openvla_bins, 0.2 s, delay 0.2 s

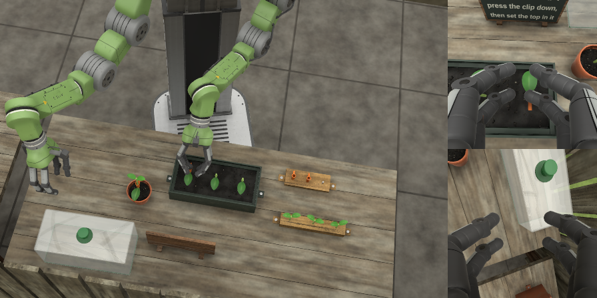R -476 90 1673, 14 72 68, -32 69 -65, 53, tips 18 -35 147, 18 34 147, -18 34 147, -18 -34 147. L -95 62 1832, -14 91 40, -99 -16 2, 16, tips 18 16 146, 18 -16 147, -18 -16 146, -18 11 144. Base. Camera 1817, 4 -44 -90

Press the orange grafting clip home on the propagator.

128 128 128 128 128 128 108 128 128 128 128 128 128 128 128 128 128 128 128 121 120 127 128 128 128 32 128 128 128 128 128 128 128 128 128 128 129 128 128 128 128
